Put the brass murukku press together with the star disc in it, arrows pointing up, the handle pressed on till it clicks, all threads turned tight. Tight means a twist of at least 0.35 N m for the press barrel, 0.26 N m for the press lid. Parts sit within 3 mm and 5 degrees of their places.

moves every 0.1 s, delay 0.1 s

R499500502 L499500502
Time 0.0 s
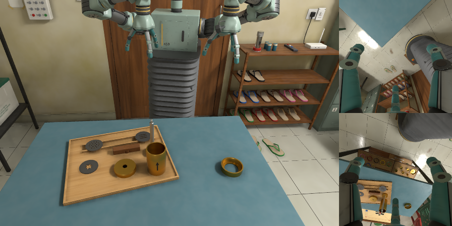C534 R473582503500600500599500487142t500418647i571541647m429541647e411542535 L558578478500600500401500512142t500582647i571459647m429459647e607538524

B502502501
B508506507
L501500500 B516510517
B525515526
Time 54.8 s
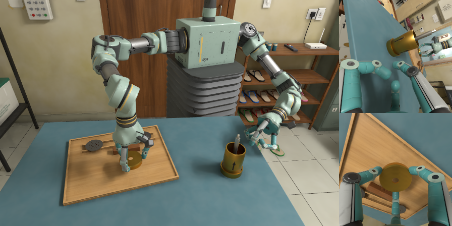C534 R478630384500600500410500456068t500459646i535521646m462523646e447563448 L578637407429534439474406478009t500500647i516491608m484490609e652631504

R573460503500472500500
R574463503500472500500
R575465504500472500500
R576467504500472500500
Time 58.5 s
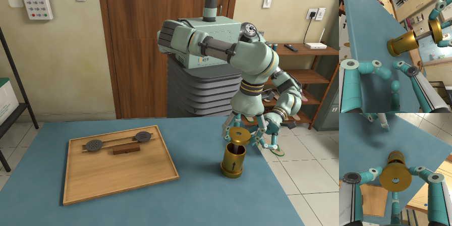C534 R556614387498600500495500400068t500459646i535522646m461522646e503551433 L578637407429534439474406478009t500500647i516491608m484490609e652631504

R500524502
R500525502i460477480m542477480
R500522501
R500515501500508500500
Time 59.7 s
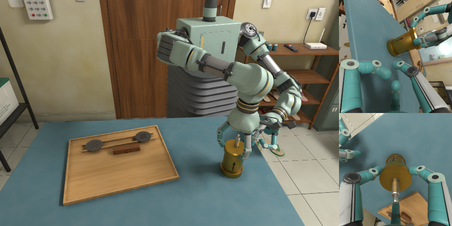C534 R556624386500600502409500459068t500459646i535521646m462523646e503559431 L578637407429534439474406478009t500500647i516491608m484490609e652631504

R498500500500574500500
R498500500500573500500
R497500500500573500500
R497500500500573500500
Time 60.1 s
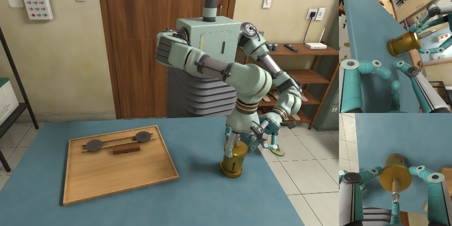C534 R556624386501600501409500541068t500459646i535521646m462523646e501560431 L578637407429534439474406478009t500500647i516491608m484490609e652631504

R497500501500574500500
R497501501500574500500i459480480
R497501502500574500500
R497501502500574500500
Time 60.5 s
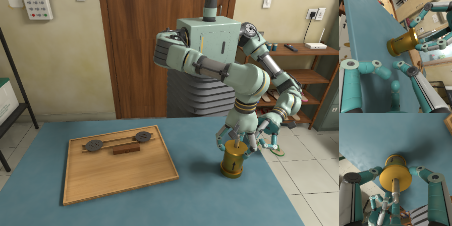C534 R555624386502600500482500598068t500459646i535522646m462523646e499562431 L579637407429534439474406478009t500500647i516491608m484490609e652631504

R498501502500574500500
R498501503500574500500
R498501503500573500500
R499501503500573500500
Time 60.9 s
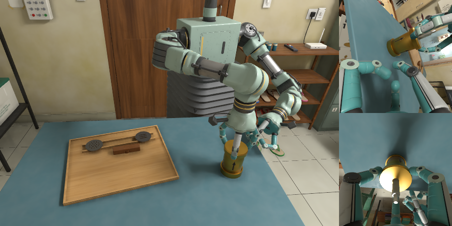C534 R555624387501600499562500578068t500459646i535522646m462523646e498563430 L579637407429534439474406478009t500500647i516491608m484490609e652631504

R499501503500574500500
R499501503500574500500
R500501503500574500500
R500501502500574500500
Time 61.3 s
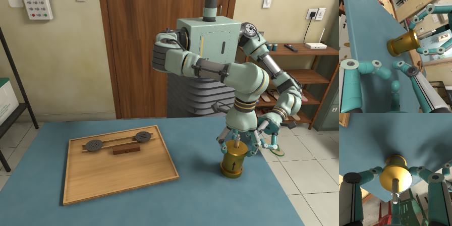C534 R555624387500600498600500504068t500459646i535522646m462524646e498565430 L579637407429534439474406478009t500500647i516491608m484490609e652631504

R500501502500574500500
R500501502500568500500
R500501502500559500500
R500501501500543500500
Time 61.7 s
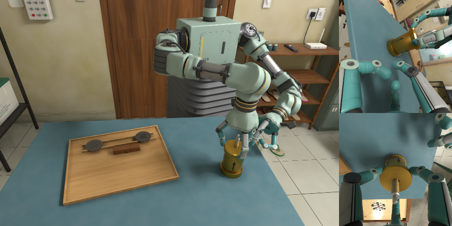C534 R556625387499600499573500432068t500460646i535522646m462524646e499567430 L579637407429534439474406478009t500500647i516491608m484490609e652631504

R500501501500525500500
R499501502500511500500
hold
hold
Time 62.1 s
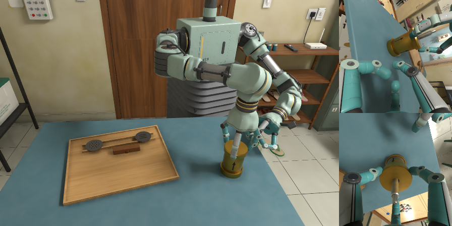C534 R556625387499600499556500417068t500460646i535522646m462524646e499568430 L578637407429534439474406478009t500500647i516491608m484490609e652631504

hold
R499500502t500523493i468484488m532480487
R499499501t500508499i488494498m512493498
R499499500t500499500i501500500m499500500
R498499499500497500500t500498500i501501500m499501500
R498499499500485500500t500497500i502501500m497501500
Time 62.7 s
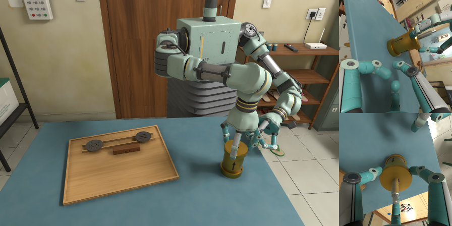C534 R556624387499600499556500417073t500457646i538523647m461525646e499568430 L578637407429534439474406478009t500500647i516491608m484490609e652631504

R499499499500470500500t500497500i502502500m497502500
R499499500500451500500t500493500i506503500m495502500
R500498501500437500500i506502500m497500500
R500498502500429500500t500496500
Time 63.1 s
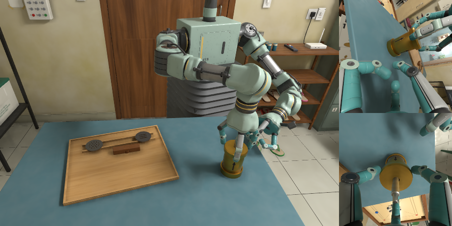C534 R555625386499600499588500452083t500451646i543526647m457526646e499567430 L578637407429534439474406478009t500500647i516491608m484490609e652631504

R500498502500426500500i501500500
R500499502500426500500
R500498501499426500500i499499500
R499498501500426500500
